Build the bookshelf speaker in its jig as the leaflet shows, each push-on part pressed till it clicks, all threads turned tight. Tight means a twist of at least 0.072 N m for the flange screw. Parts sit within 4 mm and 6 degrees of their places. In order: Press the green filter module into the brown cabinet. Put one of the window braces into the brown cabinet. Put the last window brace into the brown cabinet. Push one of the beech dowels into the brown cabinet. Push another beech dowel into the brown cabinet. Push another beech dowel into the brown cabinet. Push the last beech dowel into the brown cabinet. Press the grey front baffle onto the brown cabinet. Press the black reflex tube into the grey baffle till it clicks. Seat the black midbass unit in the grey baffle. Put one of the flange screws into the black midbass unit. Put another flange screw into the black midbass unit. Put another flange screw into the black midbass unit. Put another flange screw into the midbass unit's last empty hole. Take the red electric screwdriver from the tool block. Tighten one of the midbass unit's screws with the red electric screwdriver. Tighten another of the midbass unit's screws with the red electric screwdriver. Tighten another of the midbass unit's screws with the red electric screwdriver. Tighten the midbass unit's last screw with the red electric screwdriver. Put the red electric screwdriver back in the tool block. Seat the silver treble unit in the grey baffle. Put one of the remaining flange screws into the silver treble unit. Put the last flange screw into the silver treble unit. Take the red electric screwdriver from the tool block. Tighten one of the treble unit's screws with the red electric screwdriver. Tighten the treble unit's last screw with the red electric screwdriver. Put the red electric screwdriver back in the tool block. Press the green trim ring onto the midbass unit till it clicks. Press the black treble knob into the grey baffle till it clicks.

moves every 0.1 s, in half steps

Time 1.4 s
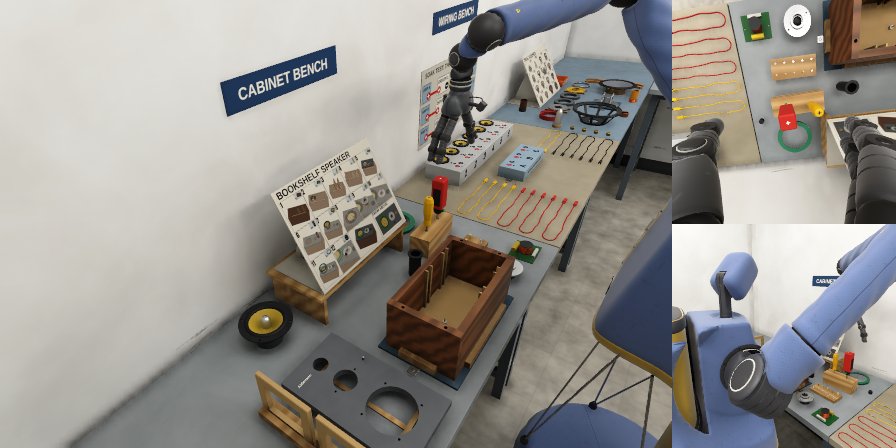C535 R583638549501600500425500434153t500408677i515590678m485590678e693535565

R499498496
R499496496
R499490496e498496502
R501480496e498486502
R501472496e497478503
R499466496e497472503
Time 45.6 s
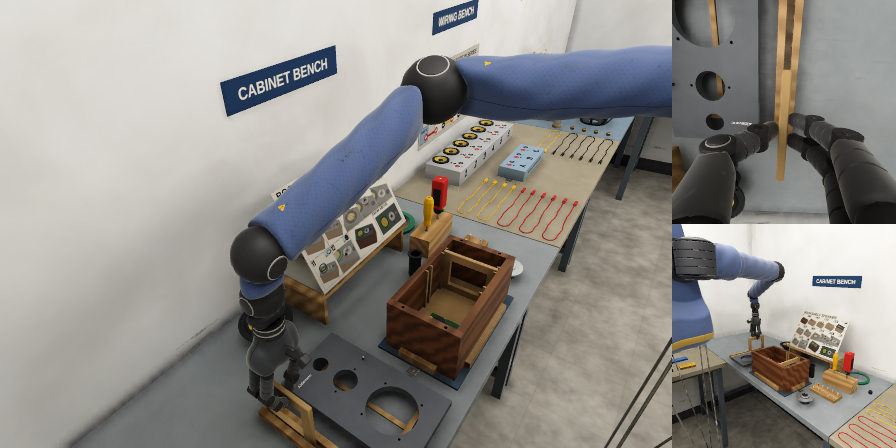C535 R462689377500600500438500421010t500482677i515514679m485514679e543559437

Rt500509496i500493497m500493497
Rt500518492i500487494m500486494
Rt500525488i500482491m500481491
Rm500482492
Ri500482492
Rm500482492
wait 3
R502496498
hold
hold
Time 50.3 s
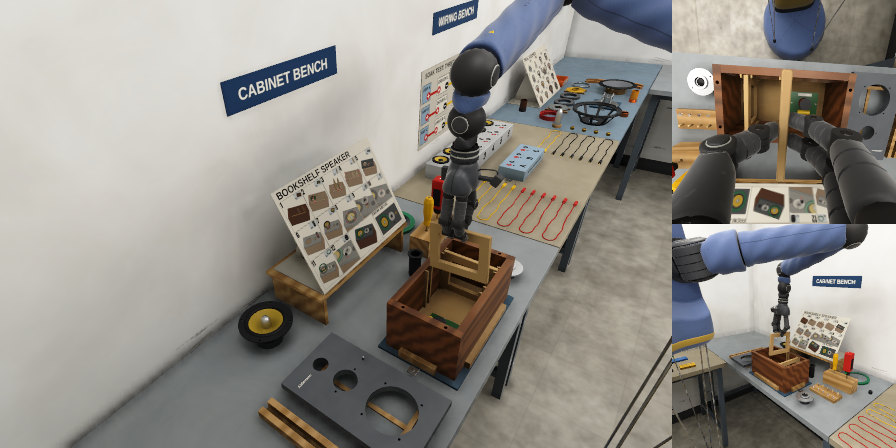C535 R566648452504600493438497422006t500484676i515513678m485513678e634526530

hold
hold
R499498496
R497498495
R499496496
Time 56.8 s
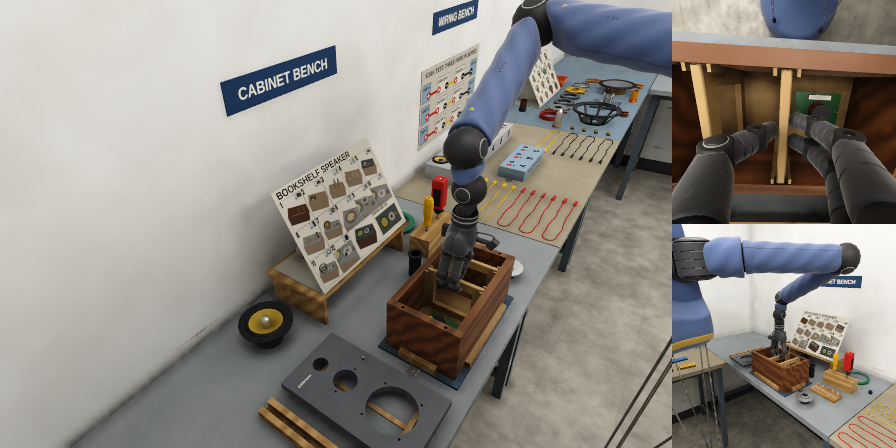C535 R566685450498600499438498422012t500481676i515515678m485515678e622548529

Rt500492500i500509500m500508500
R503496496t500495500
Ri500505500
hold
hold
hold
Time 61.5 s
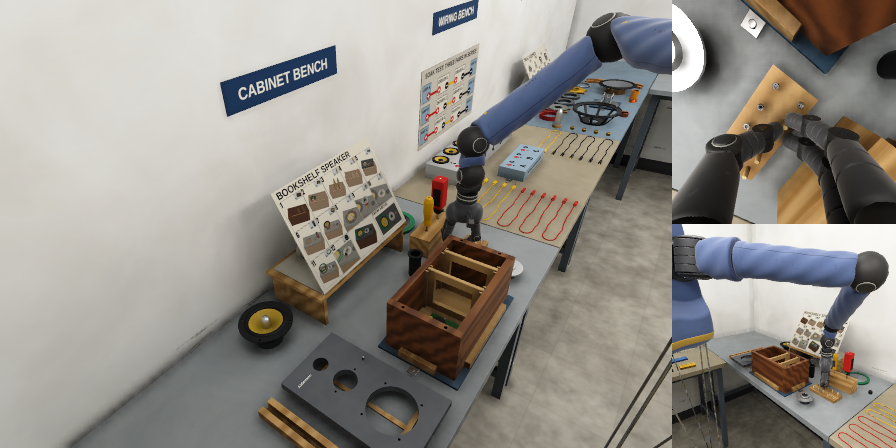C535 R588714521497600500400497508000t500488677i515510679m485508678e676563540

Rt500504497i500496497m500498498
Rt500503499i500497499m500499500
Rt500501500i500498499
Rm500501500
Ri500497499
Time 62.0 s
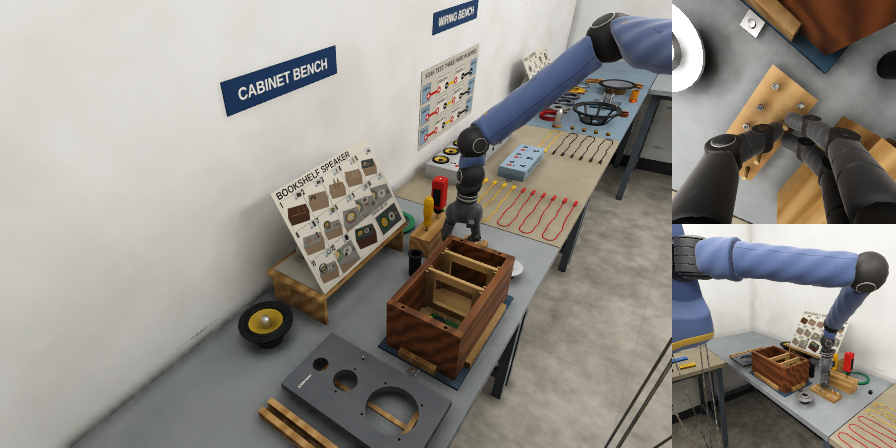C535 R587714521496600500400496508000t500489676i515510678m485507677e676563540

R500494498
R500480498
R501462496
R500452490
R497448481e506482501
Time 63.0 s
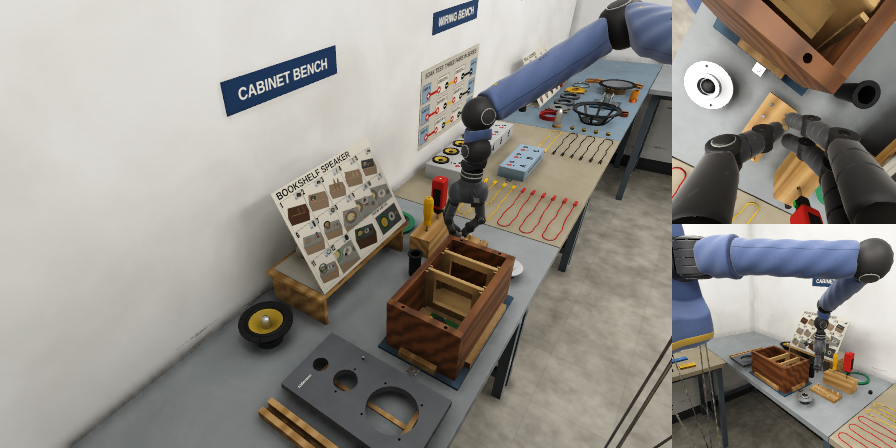C535 R585690510495600499400495508000t500489676i515510678m485507677e681554540

R484416442496500501500t500504498e494472499
R484422440t500504498i500494497m500498499
R487434443496500499500
R488462451t500504499
R490490464498500500500i500494498
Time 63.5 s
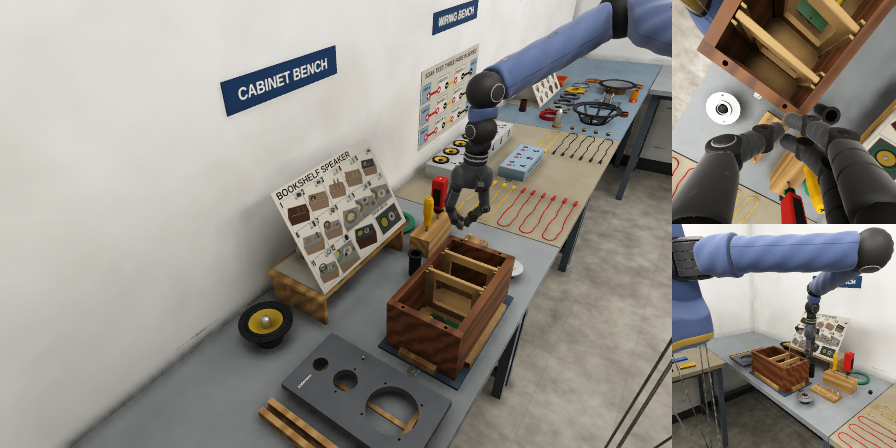C535 R581670495494600496401494508000t500489676i515510678m485505676e678548540

R495518479i500495498
R500530490t500502500i500496499m500501501
R501522496t500501500
Rt500501499
hold
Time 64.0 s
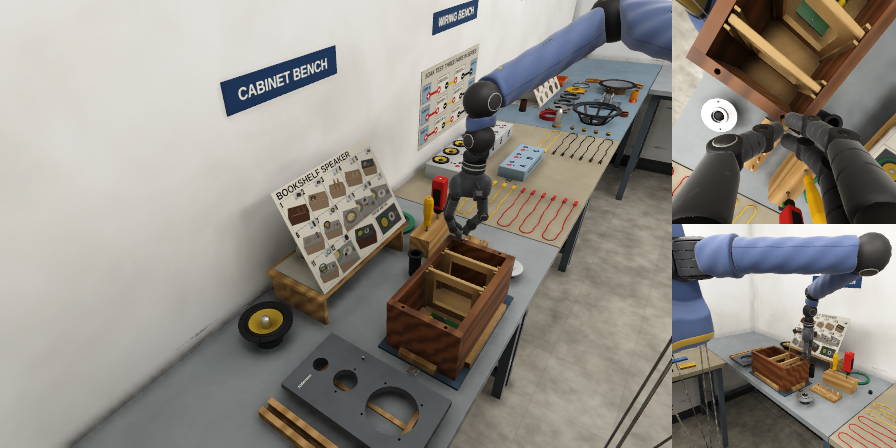C535 R580675493494600496400494508000t500489677i515510679m485506677e675550540

hold
R503498492
R506502491
hold
hold
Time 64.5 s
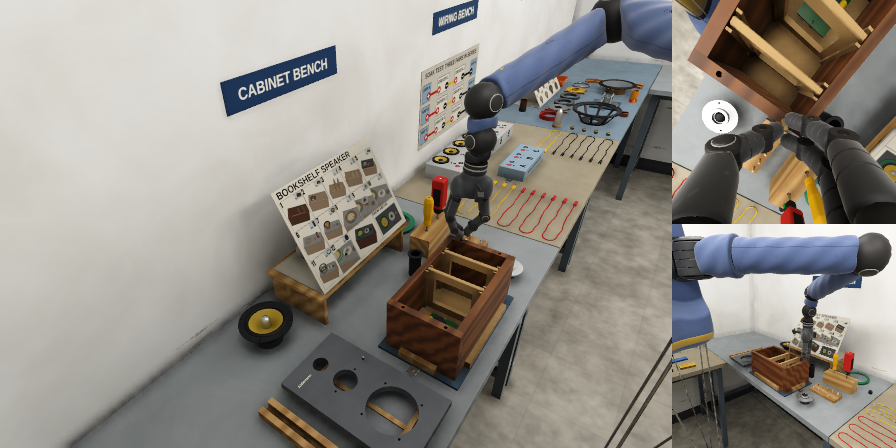C535 R580676492494600496401494508000t500489676i515510678m485506677e675551540

hold
hold
R499498496
hold
hold
hold
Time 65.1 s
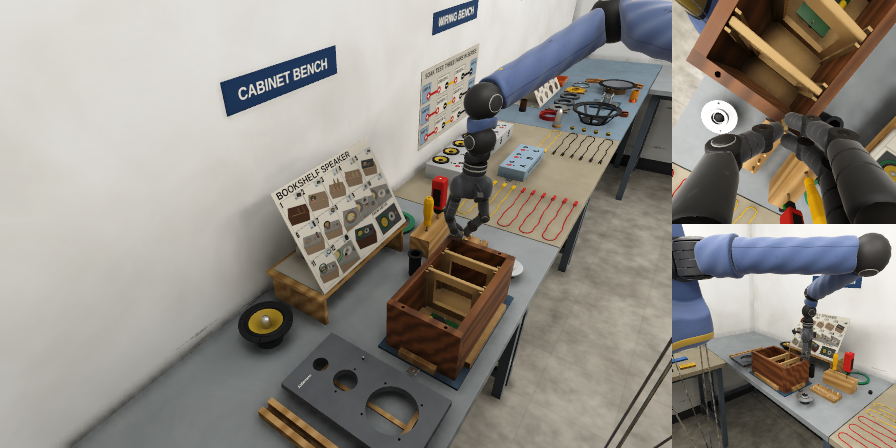C535 R580676492494600496401494508000t500489676i515510678m485506677e675551540

R500508498
R502516498e500506500
R503512496e502502500
R501502496
hold
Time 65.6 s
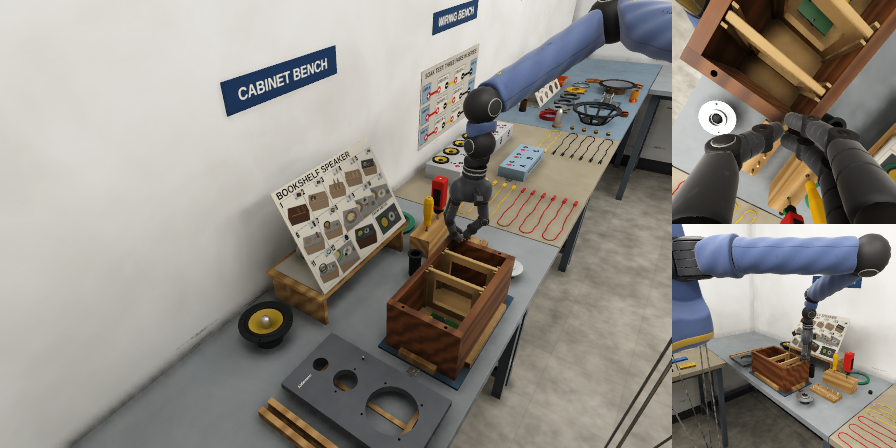C535 R580678492494600496401494508000t500489676i515510678m485506677e674551540

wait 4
Rt500501500i500498499
Rt500499500i500499500
Rt500498500i500502500m500502500
Rt500497500i500503500m500503500
Rt500496500i500504500m500505500
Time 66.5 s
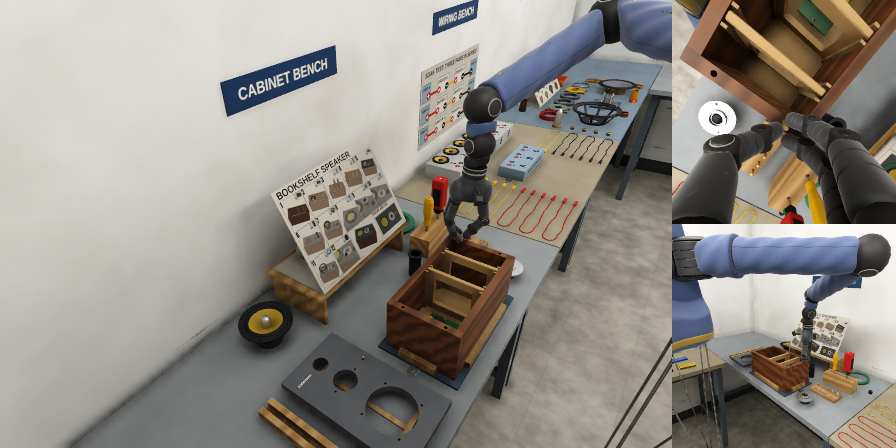C535 R580678492494600496401494508000t500487676i515512679m485508677e674551540

Rt500492500i500507499m500509500
R500496498t500491501m500508501
Rt500492501m500506501
Rt500499500i500501500
Rt500502500m500502500
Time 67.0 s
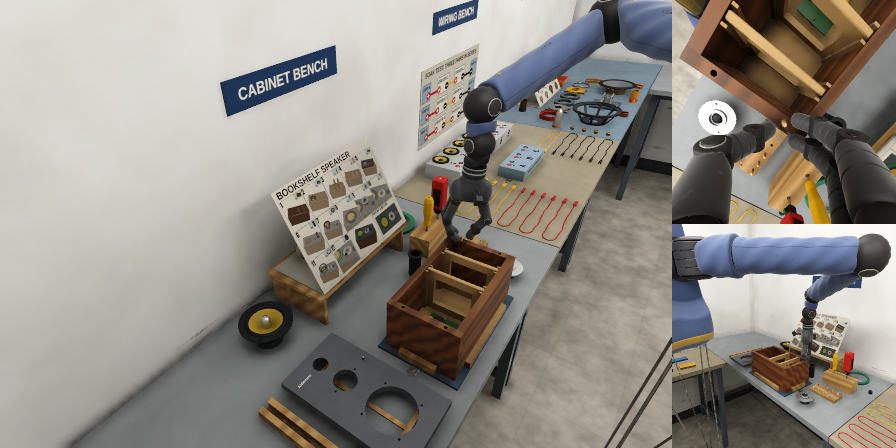C535 R580678492494600496401494508017t500478677i515518678m485517678e674551540

hold
hold
hold
R502474498
R504454503
R507462515
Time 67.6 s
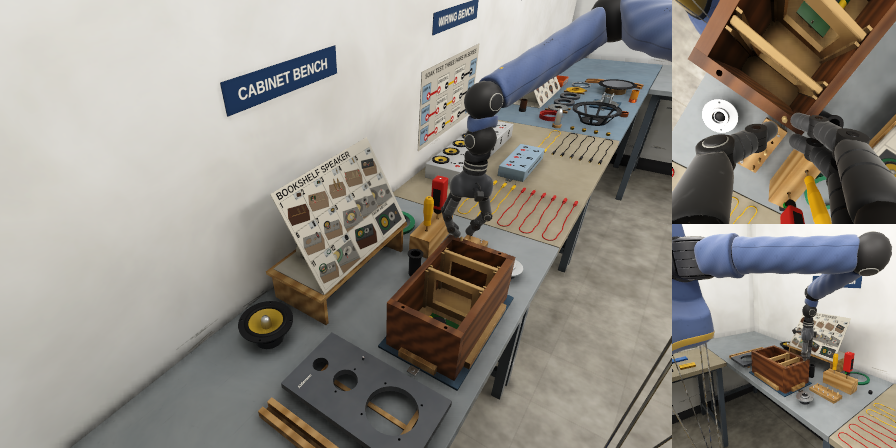C535 R580675492494600496401494508015t500480677i515518678m485518678e676550540

R513488533
R521522552502500498500e531506499
R525548569
R526566573504500499500
R528576572504500499500
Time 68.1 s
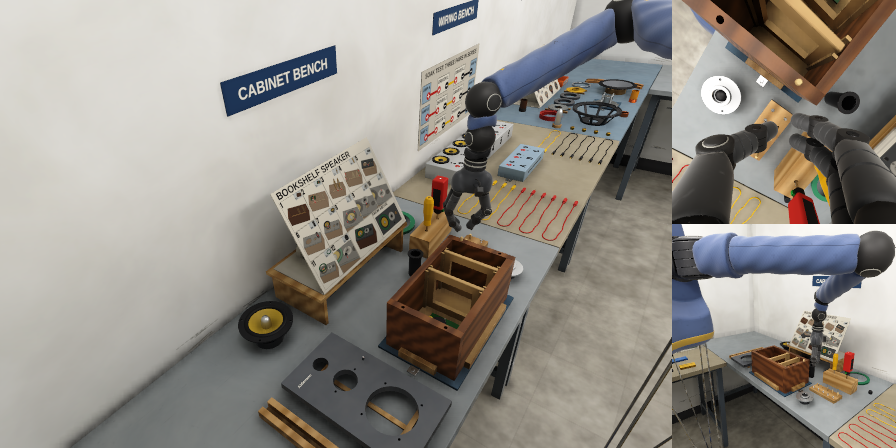C535 R585679505495600496400495508015t500480677i515518678m485518678e684552540

R527576570504500499500
R525576569504500499500e508522499
R523572565504500499500e500516500
R521566554
R513552533504500501500
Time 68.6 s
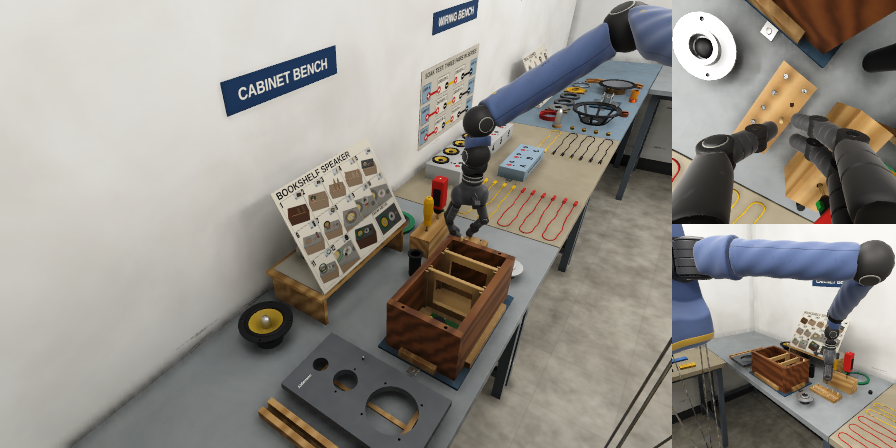C535 R591701524497600499400497508015t500480677i515518678m485518678e685558540

R506536513
R502518500
R500504498
hold
hold
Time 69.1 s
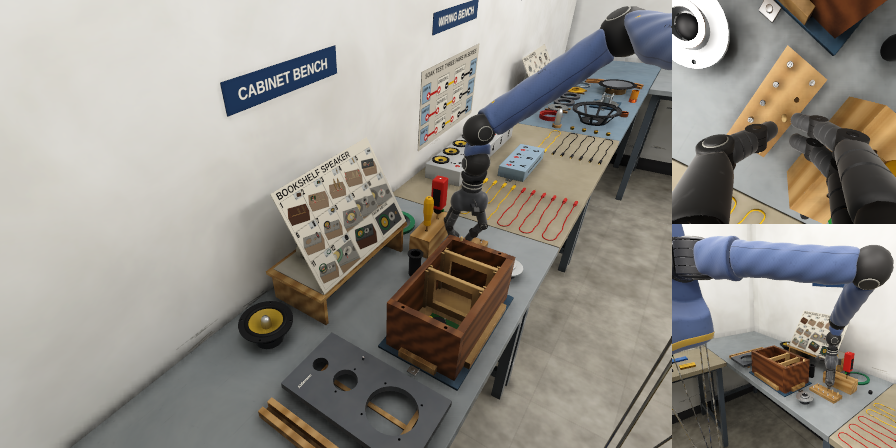C535 R592708528497600500400497508015t500480677i515518678m485518678e684560540

R500508498
R498520498
R499524496
R501520496
R500510498
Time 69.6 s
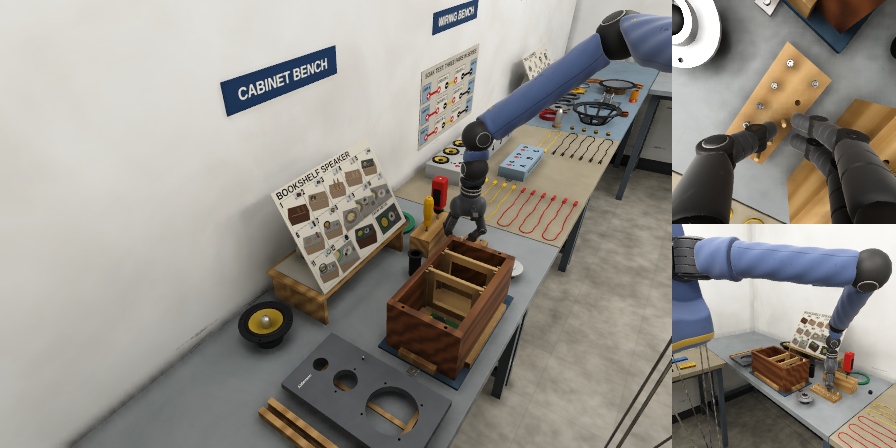C535 R592712527497600500400497508015t500480677i515518678m485518678e682562540

hold
hold
Rt500504500i500496500m500496500
Rt500505500m500495500
Rt500505500i500496500
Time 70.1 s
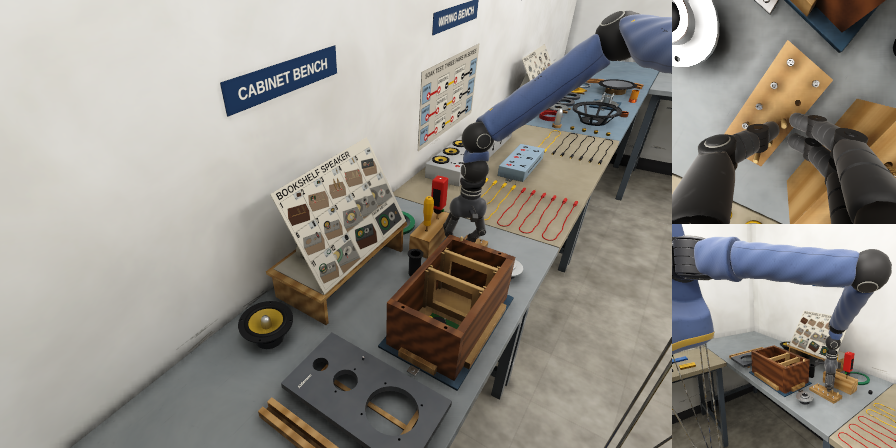C535 R592713528497600500400497508010t500483677i515515678m485515678e682562540

Rt500505500i500496500m500495500
Rt500505500i500496500m500495500
Rt500505500i500495500m500495500
Rt500501500i500499500m500498500
Rt500502499i500498499m500499499
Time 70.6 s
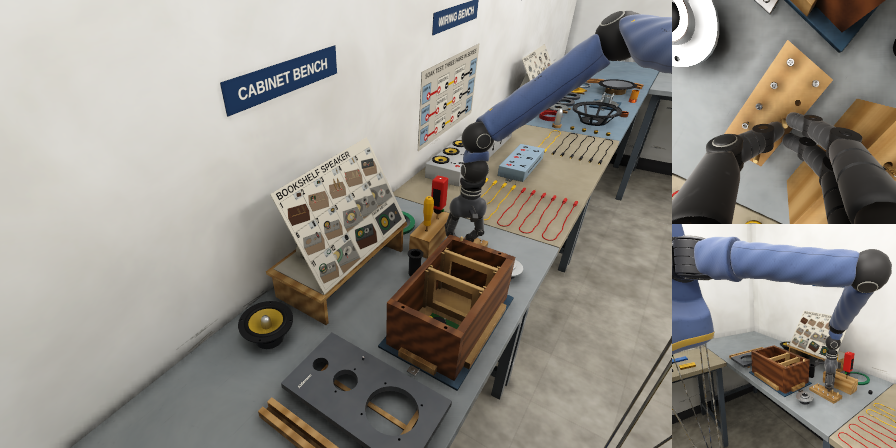C535 R592713528497600500400497508000t500489677i515512679m485509678e682562540

Rt500505497i500496498m500498498
hold
Rt500505498i500494498m500497499
R503494496m500498500
R503478496
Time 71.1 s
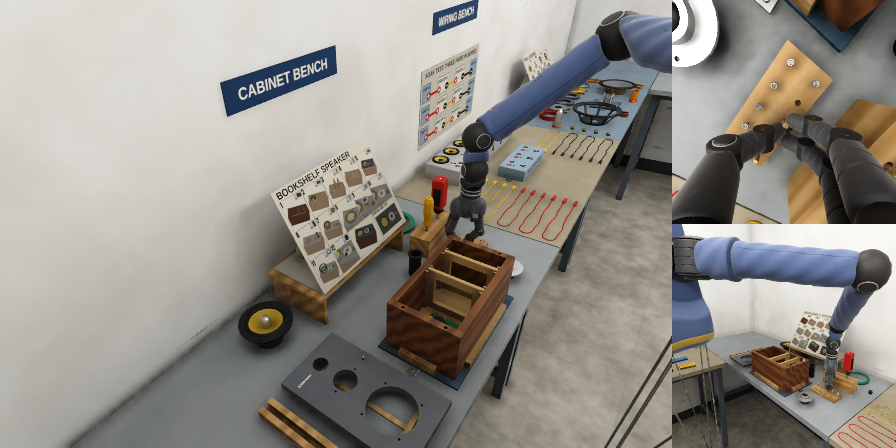C535 R592713528497600500400497508000t500490676i515512678m485506676e682562540

R501460496
R502440490e516476501
R506428479
R507420459
R510418439498500500500
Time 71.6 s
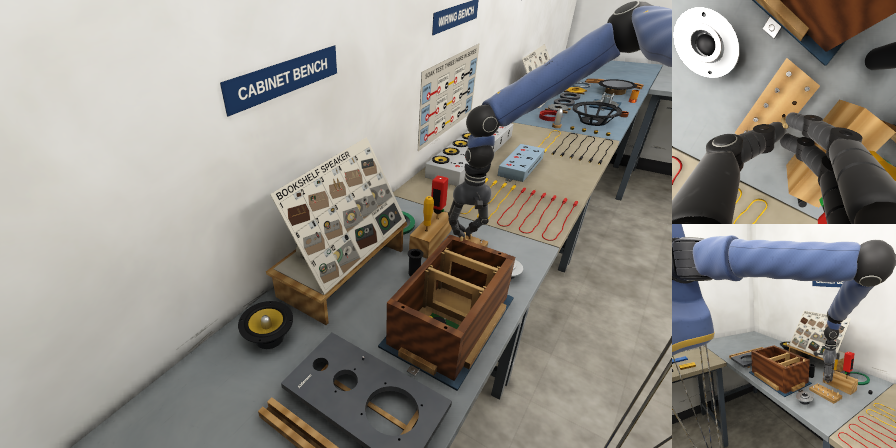C535 R593700525496600500400496508000t500490676i515512678m485506676e689557540

R513422425
R514428417496500501500
R517434412e516482499
R518436410
R516438407496500499500
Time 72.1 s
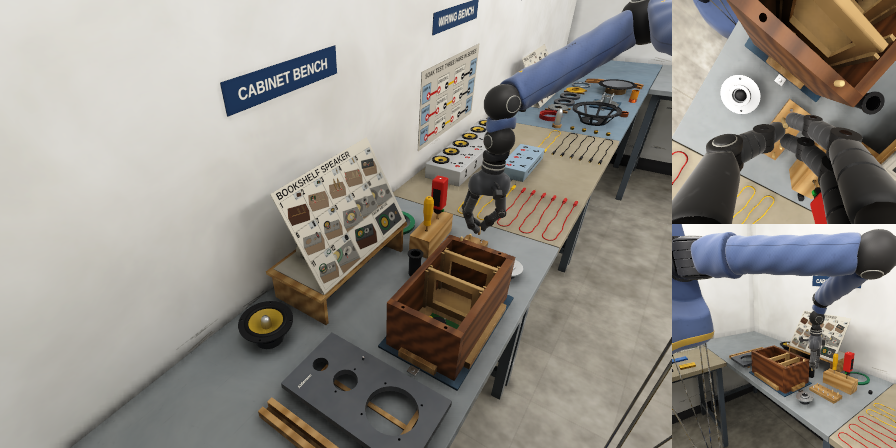C535 R597679502494600499400494508000t500490676i515512678m485506676e694552539

R516442405
R518448406496500501500
R518460408
R513482423496500499500
R510506441
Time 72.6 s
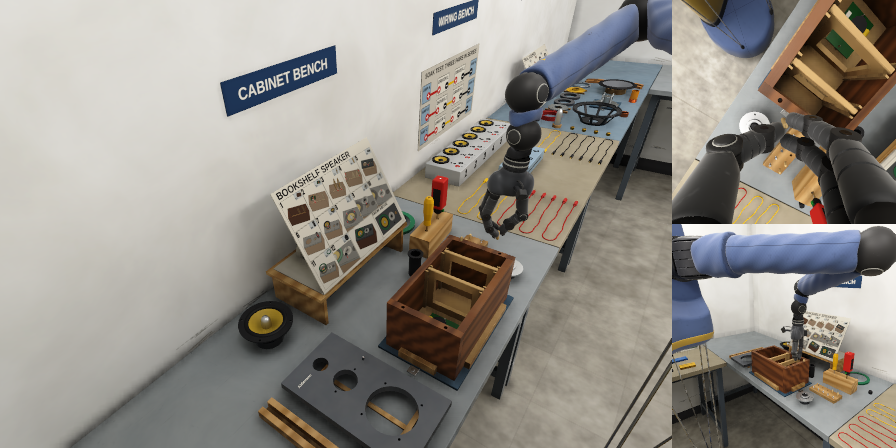C535 R601669480493600497401493508000t500490676i515512678m485506676e691551540

R506528466e488506500
R503536484e496506501
R501522494
R503506494
hold
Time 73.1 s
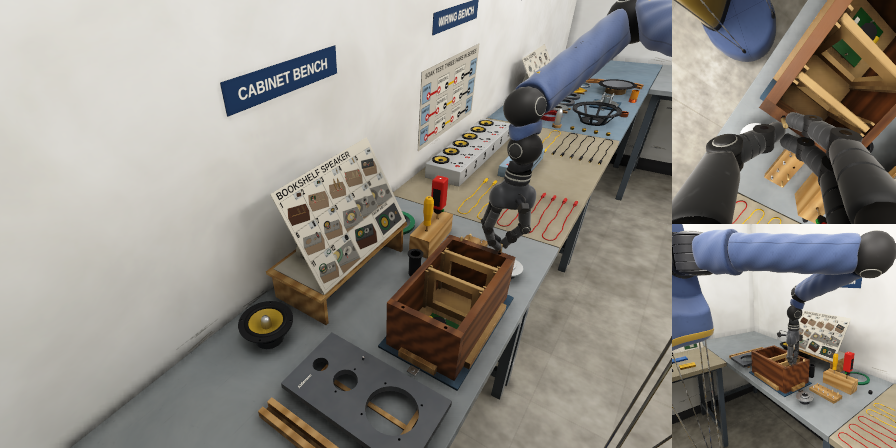C535 R602675475494600495401494508000t500490676i515512678m485506676e687552540

R503496496500500502500
hold
hold
R498500498
R497502495
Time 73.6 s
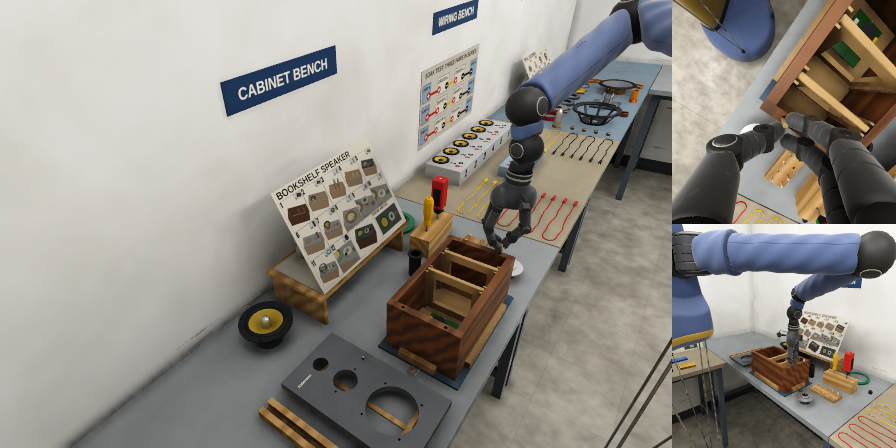C535 R602675475493600495401494508000t500490676i515512678m485506676e688552540

hold
hold
hold
R500504498
R500508498
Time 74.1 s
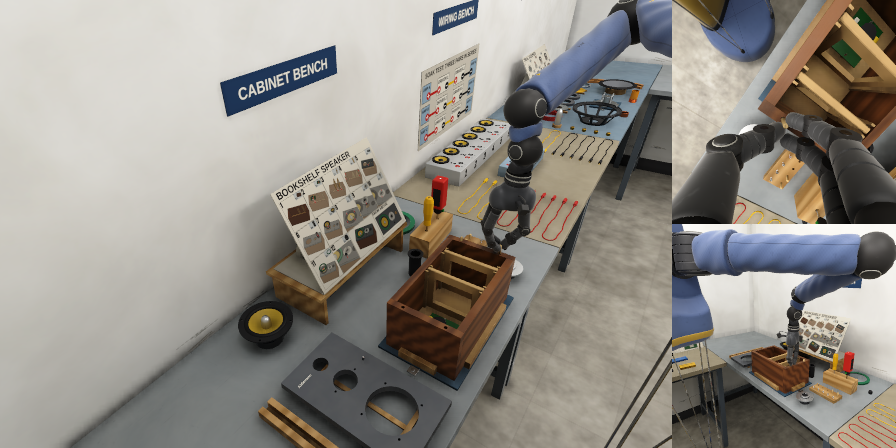C535 R601676475493600495401494508000t500490676i515512678m485506676e687553540

hold
R501500496
hold
hold
R501500496
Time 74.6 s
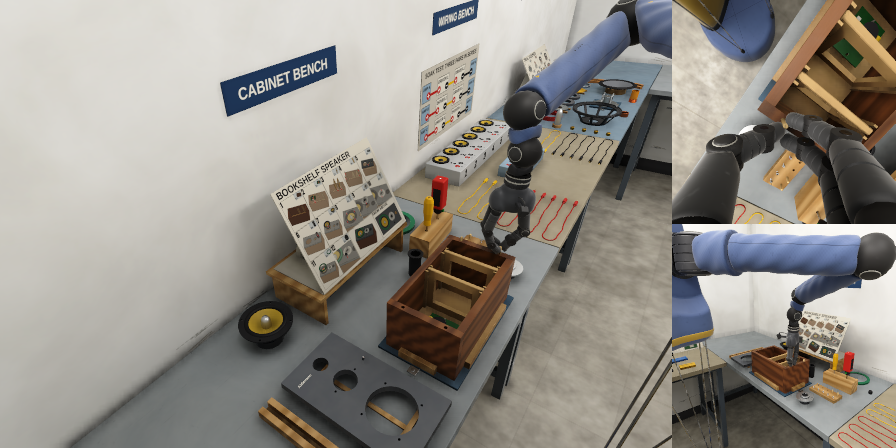C535 R601677475493600495401494508000t500490676i515512678m485506676e687553540

R500504498t500503499i500493497
R500504498
hold
hold
hold
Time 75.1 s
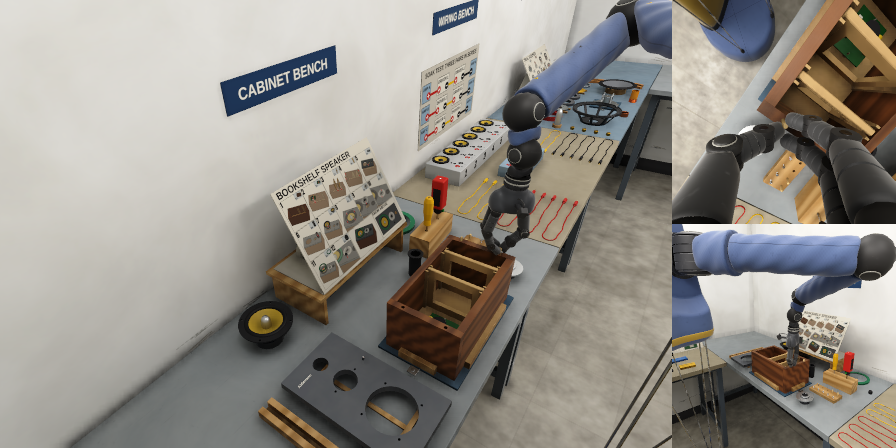C535 R601678475493600495401494508000t500490676i515511678m485506676e687554540

Rt500502499i500497499
Rt500501500i500499500
Rt500498500i500502500m500502500
Rt500497500i500503500m500503500
Rt500496499i500504499m500505500
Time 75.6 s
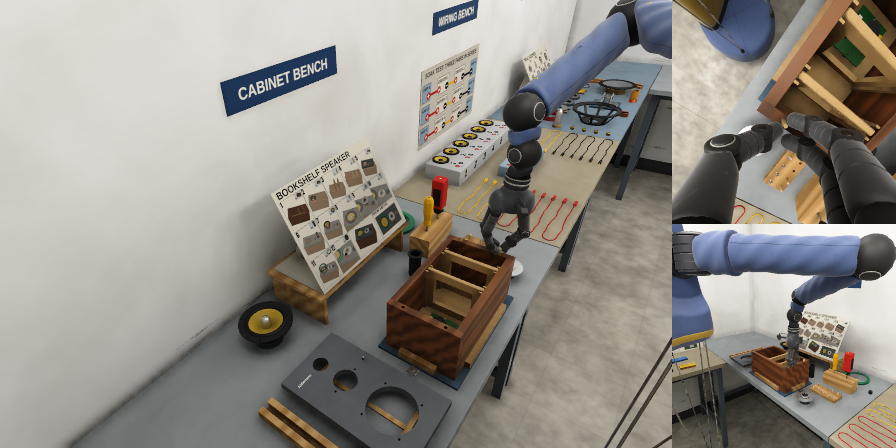C535 R601678475493600495401494508001t500487676i515514678m485508676e687554540

Rt500493500i500506500m500509501
Ri500504500m500508501
Rm500506501
Rm500504501
hold
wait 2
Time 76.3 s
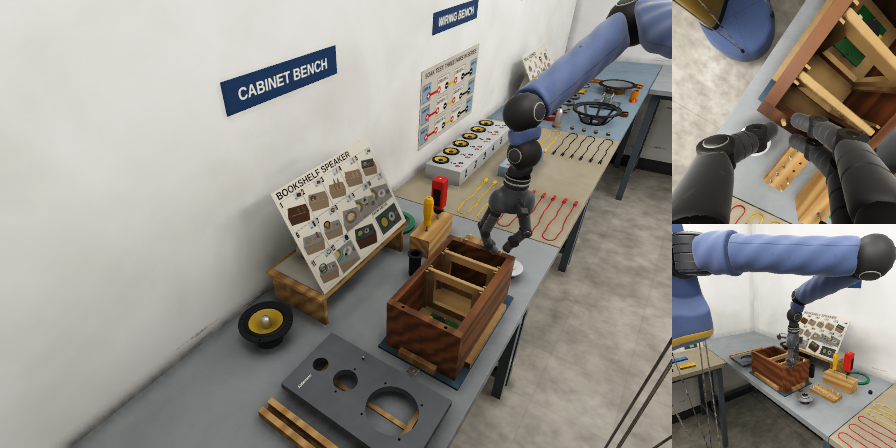C535 R601678475493600495401494508015t500481677i515518678m485518678e687554540

R500476498
R500456502
R499452516
R498466534500500498500
R496488558502500498500
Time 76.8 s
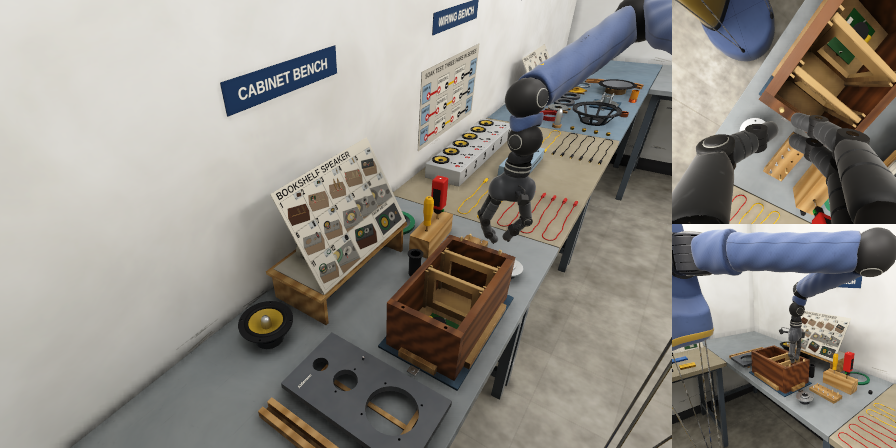C535 R601671478493600495401493508015t500481677i515518678m485518678e691551540

R494510580e536496494
R495528590502500498500
R494538592504500499500
R495542588504500499500
R495542586504500499500
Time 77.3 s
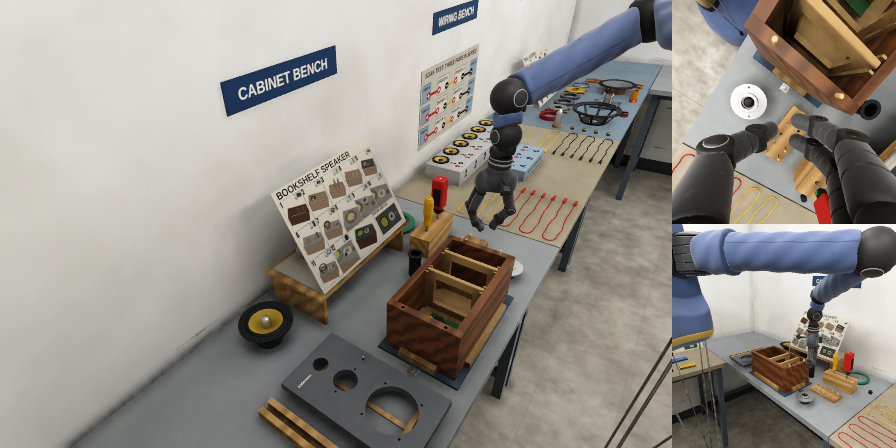C535 R599678503495600497400495508015t500481677i515518678m485518678e698552539

R495544588504500499500
R495546586
R496552584504500499500e487508502
R495556578e481506503
R495566566504500501500
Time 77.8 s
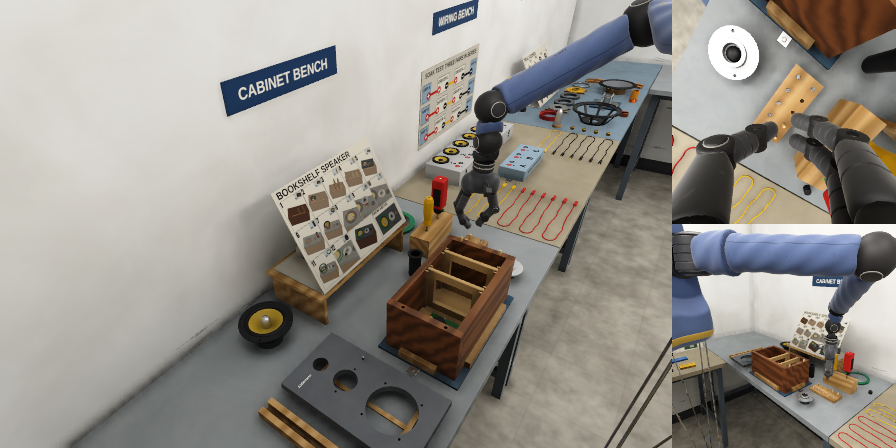C535 R598692526497600498400497508015t500481677i515518678m485518678e695554539

R497572552
R499564528504500501500
R502550511
R500526498
R501506496
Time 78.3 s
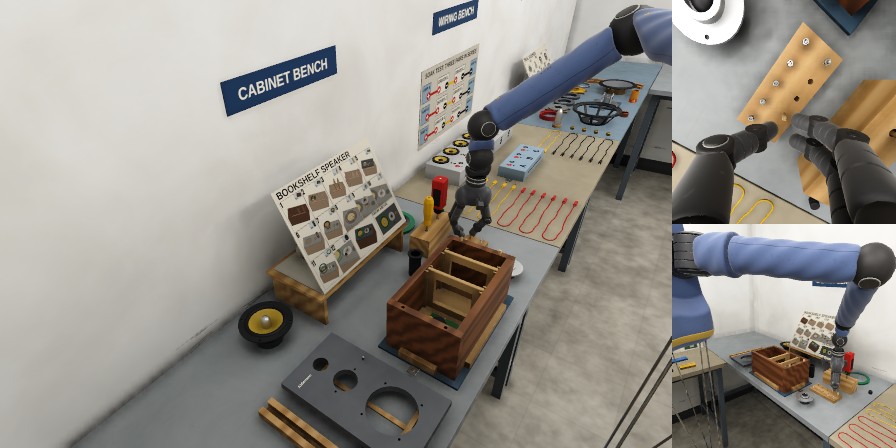C535 R597708534497600500400497508015t500481677i515518678m485518678e690559540

hold
hold
hold
hold
R501510496
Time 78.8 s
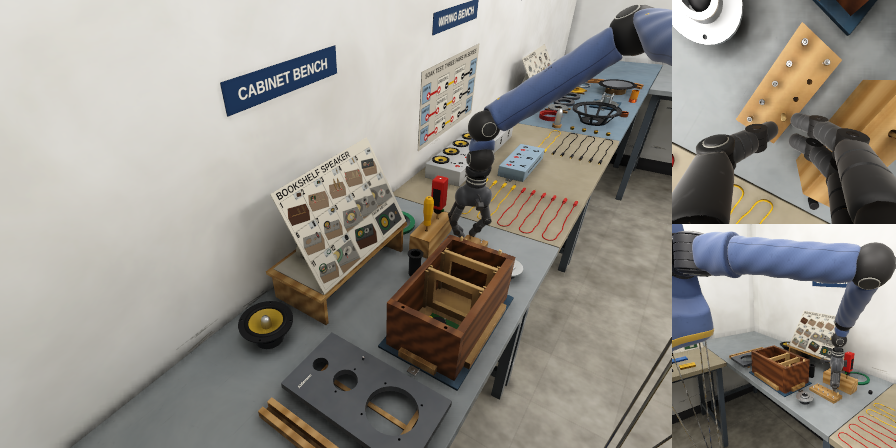C535 R597708534496600500400496508015t500481677i515518678m485518678e690559539

R501522494
R501526496
R500520498
R500510498
hold
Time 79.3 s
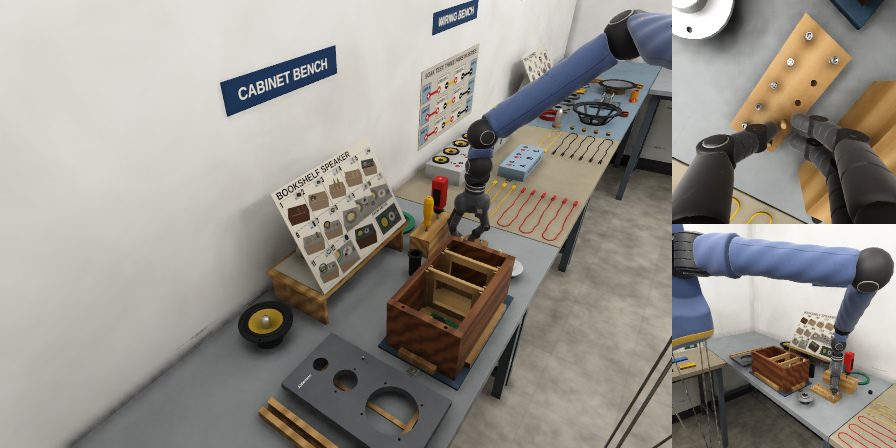C535 R597714534497600500400497508015t500481676i515518678m485518678e687562539

R503496496
Rt500505500i500496500m500495500
hold
Rt500505500i500496500m500495500
Rt500505500i500495500m500495500
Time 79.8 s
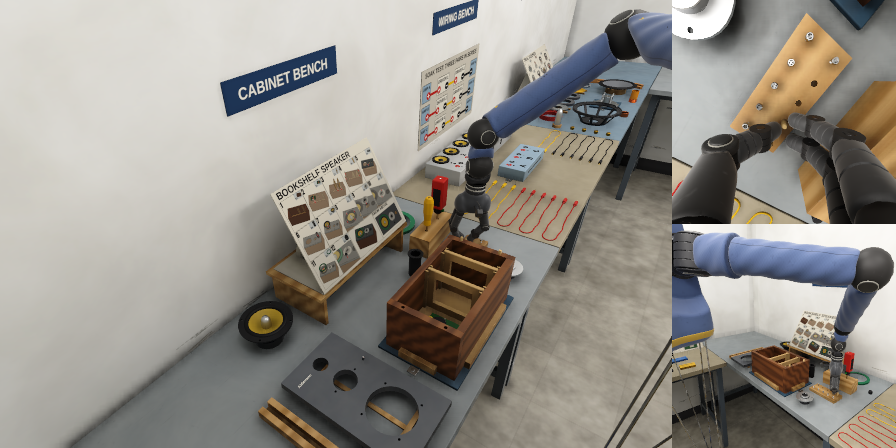C535 R597714534497600500400497508005t500486676i515514678m485513678e688562539

Rt500505500m500495500
Rt500505500i500495500m500495500
Rt500501499i500499499m500499499
Rt500503498i500497498m500498499
Rt500505497i500495497m500498498
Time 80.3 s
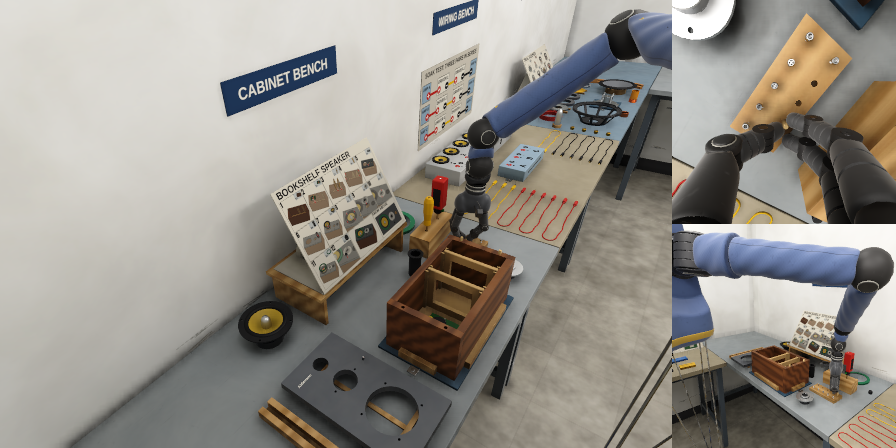C535 R597714534497600500400497508000t500489676i515512678m485508677e688562539

Ri500495498
Rm500498499
R500486498e500494500
R500468498e504486501
R499448496
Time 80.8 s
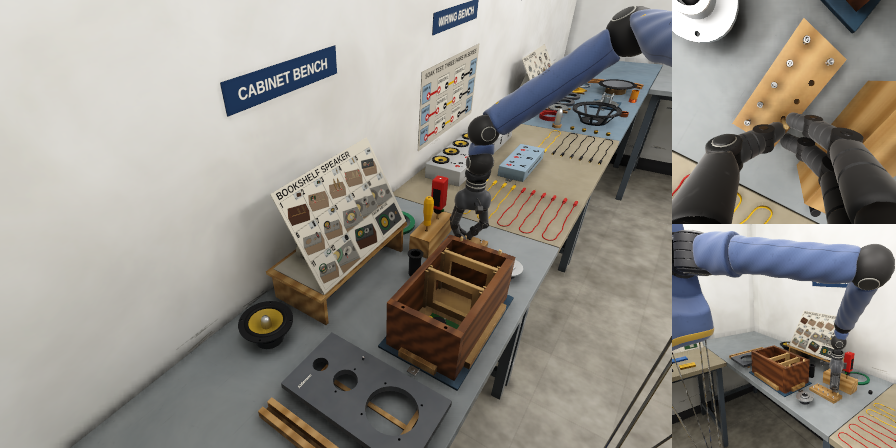C535 R597711534496600500400496508000t500490676i515512678m485506676e688560540

R495432491
R485418481
R469414468
R453416453498498500500e473474503
R441426441498496500500
